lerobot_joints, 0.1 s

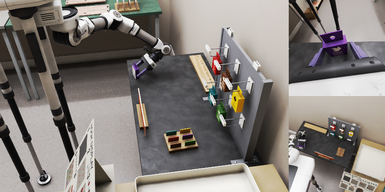R joints -50 81 127 65 64 109 163, 589 193 755, -85 -8 -53, -9 100 0, 80. Torso joints 683. Base. Camera 289 -1301 1769, 17 76 -62, 97 -26 -5
{"j1.pos": -49.9, "j2.pos": 81.1, "j3.pos": 127.0, "j4.pos": 64.6, "j5.pos": 63.8, "j6.pos": 108.7, "j7.pos": 163.0, "grip.pos": 73, "t1.pos": 682.7, "forward.pos": 0.0, "left.pos": 0.0, "turn_left.pos": 0.0}

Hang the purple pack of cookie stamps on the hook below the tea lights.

{"j1.pos": -50.7, "j2.pos": 80.9, "j3.pos": 127.3, "j4.pos": 66.0, "j5.pos": 64.0, "j6.pos": 107.8, "j7.pos": 162.4, "grip.pos": 73, "t1.pos": 682.7, "forward.pos": 0.3, "left.pos": 0.2, "turn_left.pos": 0.0}
